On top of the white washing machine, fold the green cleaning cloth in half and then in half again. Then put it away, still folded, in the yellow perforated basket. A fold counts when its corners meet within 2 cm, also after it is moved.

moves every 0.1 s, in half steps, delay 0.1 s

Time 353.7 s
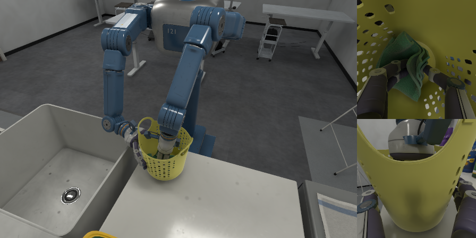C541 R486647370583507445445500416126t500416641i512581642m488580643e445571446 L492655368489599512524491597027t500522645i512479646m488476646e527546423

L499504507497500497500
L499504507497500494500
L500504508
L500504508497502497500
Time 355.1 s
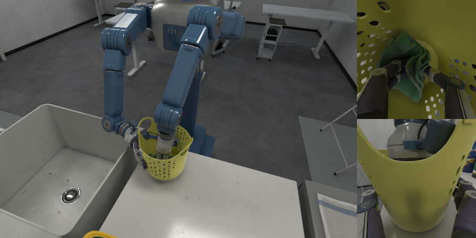C541 R486647370583507445445500416126t500416641i512581642m488580643e445571446 L492657367493600507523495597026t500522645i512480646m488478646e525546424

L500504500492500503500
L500504500492500503500
L500502500493500501500
L500502500494500503500
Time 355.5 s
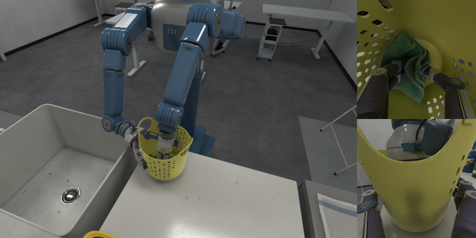C541 R486647370583507445445500416126t500416641i512581642m488580643e445571446 L491657366492600501523501597025t500522645i512481646m488478646e524544425

Ri500495503m500499501 L499502501
L499502501497502503500
hold
hold
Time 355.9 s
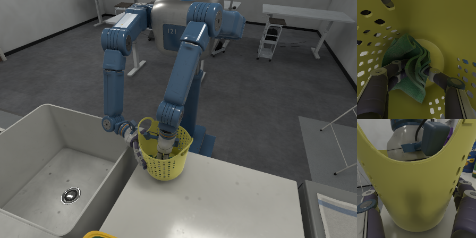C541 R486647370583507445445500416126t500416641i512582642m488580643e445571446 L491657365491600498524504597025t500522645i512481646m488478646e524543425

L500502506500500500500
hold
hold
hold
L506494511513500499500
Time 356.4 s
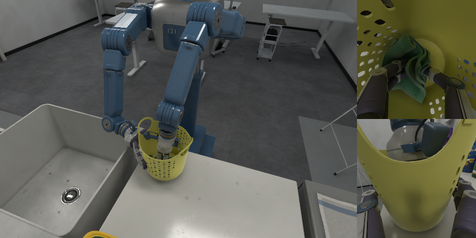C541 R486647370583507445445500416126t500416641i512582642m488580644e445571446 L491657365491600497523505597025t500522645i512481646m488478646e524543425

L510488516521500496500t500503501i500495501m500495501
L508492514517500497500t500508501i500491501m500493501
Lt500510500i500490500m500492500
Lt500508500i500491500
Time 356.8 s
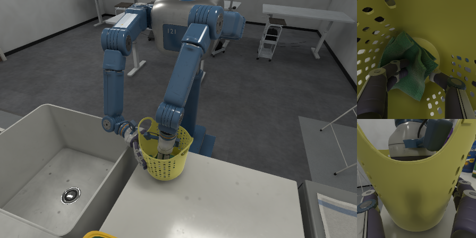C541 R486647370583507445445500416126t500416641i512581643m488580644e445571446 L493656366493600507523495597032t500525645i512477647m488474646e525545424

Li500492500m500494500
Li500493500
L500498506m500496501
Li500496500
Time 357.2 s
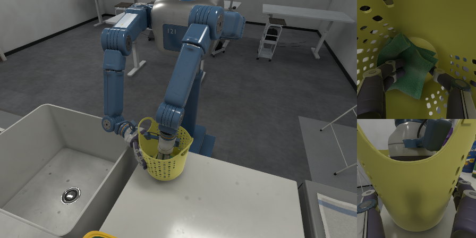C541 R486647370583507445445500416126t500416641i512581643m488580644e445571446 L493656367493599507523494597047t500533645i512468646m488468646e525545424

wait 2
Li500499500
L500498506500502500500
L504494504500512500500i500500501m500499500
L511492503497522500500
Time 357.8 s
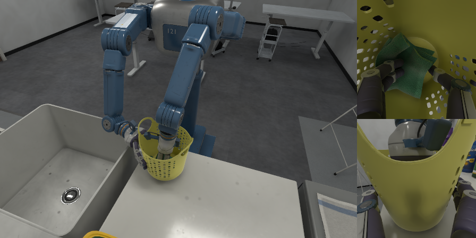C541 R486647370583507445445500416126t500416641i512581643m488580644e445571446 L493656366493600507524495597049t500533645i512466646m488467647e525545424

Rt500504502i500496502m500500499 L513492501496526499500
L511494503496526499500i500501500
L510494501497528497500
L508494500499526499500i500502500m500500501
